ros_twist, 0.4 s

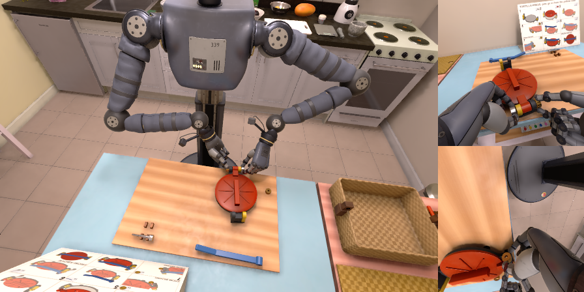R 321 98 43, 66 68 -31, -40 -2 -92, 11, tips 15 29 125, 15 65 126, 6 44 74, -10 40 66, -22 39 60. L 327 171 47, 4 -50 -87, -100 -5 -1, 5, tips 15 -32 123, 16 -61 125, 7 -44 70, -10 -40 62, -21 -40 56. Camera 811 55 770, -64 1 -77, -5 100 5

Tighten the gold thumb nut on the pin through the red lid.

right_twist: {linear: {x: 0.004, y: 0.000, z: 0.000}, angular: {x: -0.07, y: 1.11, z: 0.00}}
right_gripper: {position: 0.000}
right_thumb: {thumb_x: 0.001, thumb_y: 0.004, thumb_z: 0.000}
right_index: {index_x: 0.002, index_y: -0.005, index_z: -0.001}
right_middle: {middle_x: 0.000, middle_y: 0.000, middle_z: 0.000}
right_ring: {ring_x: 0.000, ring_y: 0.000, ring_z: 0.000}
right_little: {little_x: 0.000, little_y: 0.000, little_z: 0.000}
left_twist: {linear: {x: -0.003, y: 0.002, z: -0.003}, angular: {x: 0.05, y: -0.88, z: -0.01}}
left_gripper: {position: 0.000}
left_thumb: {thumb_x: 0.000, thumb_y: 0.000, thumb_z: 0.000}
left_index: {index_x: 0.000, index_y: 0.003, index_z: -0.001}
left_middle: {middle_x: 0.000, middle_y: -0.001, middle_z: -0.009}
left_ring: {ring_x: 0.000, ring_y: -0.001, ring_z: -0.007}
left_little: {little_x: 0.000, little_y: 0.000, little_z: -0.004}
